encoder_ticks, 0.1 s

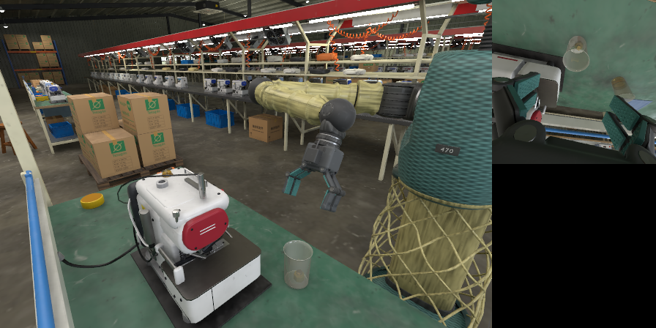R joints 97 55 85 129 64 78 -98, 682 -169 249, 51 4 -86, 6 99 8, 112. Torso joints 675. Camera 1146 147 584, -59 -71 -39, -76 65 -3
3157,2677,3012,3517,2780,2933,935,112,675

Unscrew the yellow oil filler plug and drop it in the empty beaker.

3168,2691,3013,3556,2736,2935,965,112,674
